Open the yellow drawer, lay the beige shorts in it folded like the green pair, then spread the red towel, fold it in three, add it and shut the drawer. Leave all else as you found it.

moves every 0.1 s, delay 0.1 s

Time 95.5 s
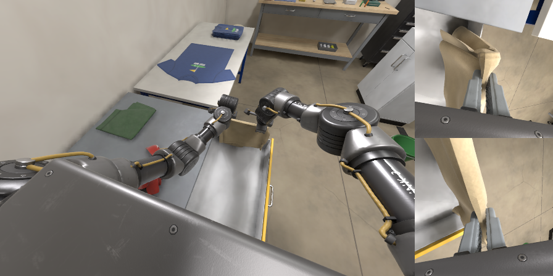C555 R575660381521590538528457586008e584569305 L531660396512591541528458586008e478620312 E520554

R495516483 L495516483
R494515482 L494516482
R495514482 L494514482
R494513482501500499500 L494513482
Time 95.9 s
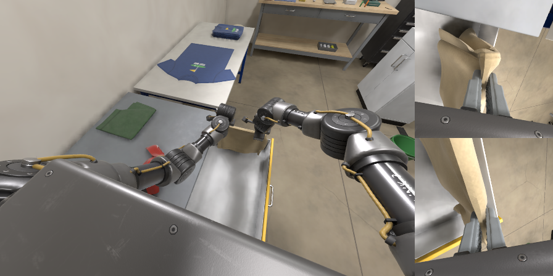C555 R573667375521590538528457586008e587572304 L529667389512590541528457586008e475626306 E520554

R494512482 L493512482501500500500
R494512481501500500500 L493512481
R493511479501500500500 L493512479501500500500
R493510479 L494510479502500500500
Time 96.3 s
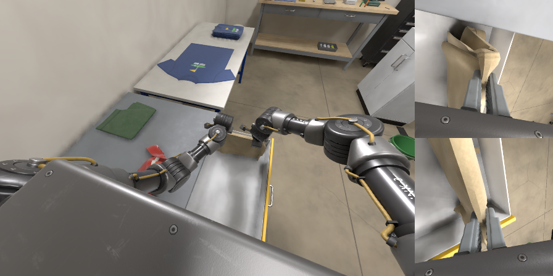C555 R571673367521590539528456585008e591576302 L526673381512590542528457586008e470631300 E520554

R493509478501500500500e506504497 L493509478
R493508479501500500500 L493508479
R496505487 L495505487
hold
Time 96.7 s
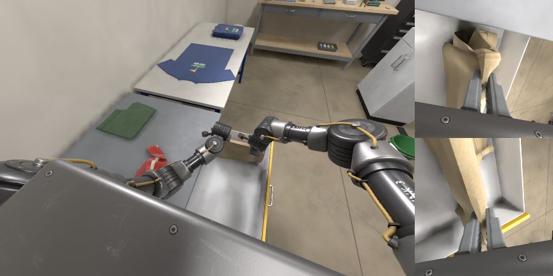C555 R568677358521589541527454585009e594578301 L523677373512589543528455585008e464636295 E520554

hold
R500500500
hold
L500499499501500499500
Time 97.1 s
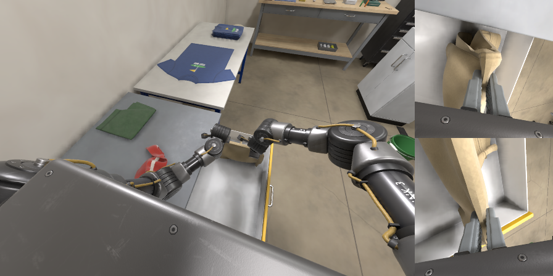C555 R567677357521589541527455585009e594578300 L523677371512589543528455585008e463636294 E520554

hold
hold
R497505490502500499500 L497505491501500500500e489504496
R494510480503500499500 L493510481503500500500
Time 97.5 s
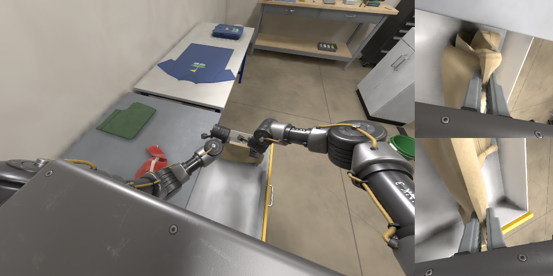C555 R567677357521589541527455585009e594578301 L523677371512589544527454585008e463637293 E520554

R492513475503501499500 L491513475503500499500
R492512476503501499500 L491513475503500499500
R492514476503500499500 L492514476503500499500
R493514477504500499500 L492515477503500499500
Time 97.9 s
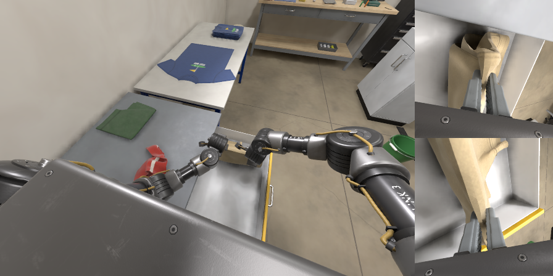C555 R564682349523587544527451583009e595583299 L520682363513587547527451583008e455640289 E520554

R492515477504500499500e496514495 L493515478503500499500
R492515477503500498500 L492515477504500499500
R492515478503500498500 L492515478504500499500
R493515478503500499500 L493515478504500499500e484504488
